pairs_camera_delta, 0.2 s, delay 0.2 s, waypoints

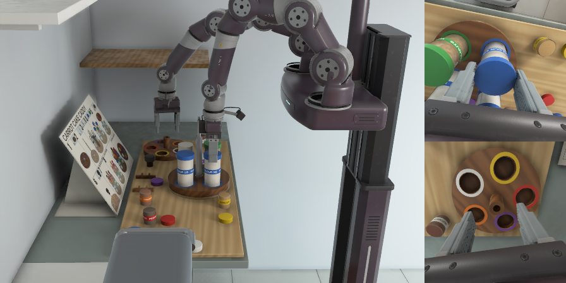R -175 -49 1963, -2 93 37, -98 6 -21, 65. L 2 42 1645, -2 93 37, 2 37 -93, 59. Base. Camera 798, 1 -93 -37

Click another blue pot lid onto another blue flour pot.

R: position x=-1 y=+0 z=-1 | L: position x=-1 y=-6 z=-3 rotation rx=+0.2 ry=+0.5 rz=+0.0 grip=-10 | base forward=+0 left=-1 turn_left=+0.0
